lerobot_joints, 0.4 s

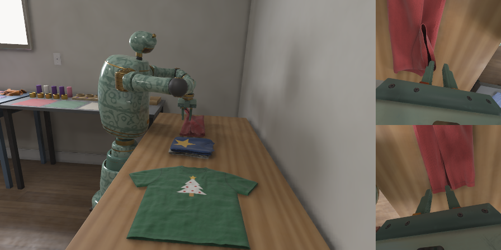R joints 102 28 -95 117 121 -103 33, 411 -75 100, -1 0 -100, 100 -2 -1, 33. L joints 96 57 -88 137 121 -110 25, 366 209 102, 1 -1 -100, -100 0 -1, 22. Torso joints 251. Base. Camera 487 -1478 501, -4 95 -30, 100 6 5
{"right_j1.pos": 102.3, "right_j2.pos": 28.1, "right_j3.pos": -94.8, "right_j4.pos": 117.5, "right_j5.pos": 121.4, "right_j6.pos": -103.2, "right_j7.pos": 32.6, "right_grip.pos": 30, "left_j1.pos": 95.6, "left_j2.pos": 57.3, "left_j3.pos": -87.7, "left_j4.pos": 137.1, "left_j5.pos": 120.6, "left_j6.pos": -109.6, "left_j7.pos": 24.9, "left_grip.pos": 20, "t1.pos": 250.7, "forward.pos": 0.0, "left.pos": 0.0, "turn_left.pos": 0.0}

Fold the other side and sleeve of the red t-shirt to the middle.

{"right_j1.pos": 102.3, "right_j2.pos": 28.1, "right_j3.pos": -94.8, "right_j4.pos": 117.5, "right_j5.pos": 121.4, "right_j6.pos": -103.2, "right_j7.pos": 32.6, "right_grip.pos": 30, "left_j1.pos": 95.4, "left_j2.pos": 56.7, "left_j3.pos": -87.6, "left_j4.pos": 135.3, "left_j5.pos": 120.7, "left_j6.pos": -109.7, "left_j7.pos": 23.8, "left_grip.pos": 10, "t1.pos": 250.7, "forward.pos": 0.1, "left.pos": 0.0, "turn_left.pos": 0.0}
